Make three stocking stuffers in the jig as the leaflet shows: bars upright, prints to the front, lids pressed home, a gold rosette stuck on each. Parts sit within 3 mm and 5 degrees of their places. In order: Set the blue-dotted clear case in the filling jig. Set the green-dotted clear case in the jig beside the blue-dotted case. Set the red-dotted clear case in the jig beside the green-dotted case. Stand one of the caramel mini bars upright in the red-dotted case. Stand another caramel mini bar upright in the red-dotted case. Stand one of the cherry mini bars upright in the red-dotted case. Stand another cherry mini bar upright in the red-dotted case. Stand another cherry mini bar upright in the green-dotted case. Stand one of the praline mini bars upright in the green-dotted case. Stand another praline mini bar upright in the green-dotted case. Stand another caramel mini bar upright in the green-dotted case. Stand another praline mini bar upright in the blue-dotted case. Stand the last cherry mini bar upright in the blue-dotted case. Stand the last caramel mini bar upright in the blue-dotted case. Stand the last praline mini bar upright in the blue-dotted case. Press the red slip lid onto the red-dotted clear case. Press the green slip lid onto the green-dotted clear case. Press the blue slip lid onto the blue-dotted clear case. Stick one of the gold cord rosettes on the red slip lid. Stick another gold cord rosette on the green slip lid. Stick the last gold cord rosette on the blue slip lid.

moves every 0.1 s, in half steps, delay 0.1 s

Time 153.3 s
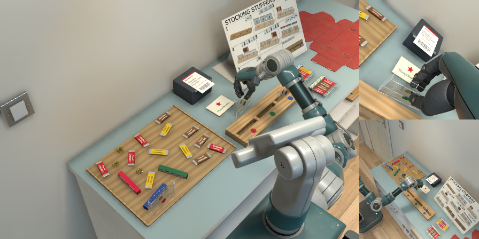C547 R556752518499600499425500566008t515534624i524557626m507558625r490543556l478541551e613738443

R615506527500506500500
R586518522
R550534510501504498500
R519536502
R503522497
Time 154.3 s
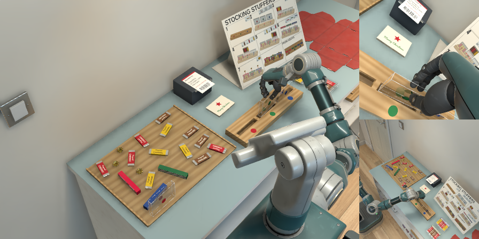C547 R578759524500600499427500569008t515534624i524557626m507558625r490543556l478541551e620739437

R503512499499512508500
R503518499499510506500
R501520498
R500522496
R500524496
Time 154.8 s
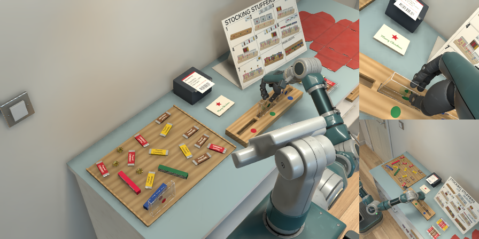C547 R578763525496600499431498573008t515534624i524557626m507558625r490543556l478541551e619742436

R499516497
R499510497
hold
hold
hold
Rt502511497i499494498m499495498
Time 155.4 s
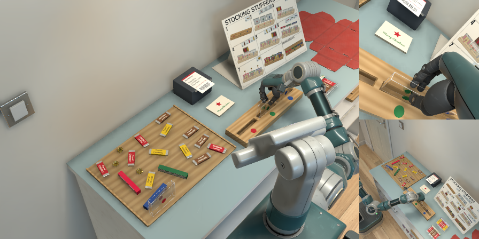C547 R578766524496600499431498573009t515534624i524557626m507558625r490543556l478541551e619743435

Rt500499500i500499500m500499500
Ri500501500m500501500
Rt500499500i500502500m500502500
Rt500499500i500503500m500503500
Rt500498500i500503500m500503500
Rt500493500i500508500m500507500r500498504l500499501
Rt500495500r500499503l501498505
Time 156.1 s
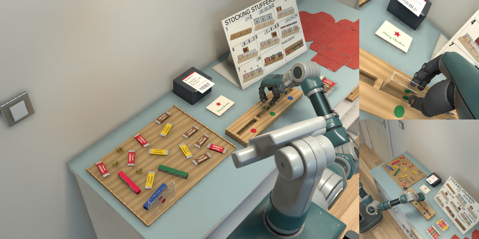C547 R578766524496600499431498573015t515531625i524561626m507562625r490543556l478541551e619744435

Ri500505499r500498507l500499504
Rl500499503
Rr500500504l500500502
Rm499500500r500500502
R502486496r500500502l501500502
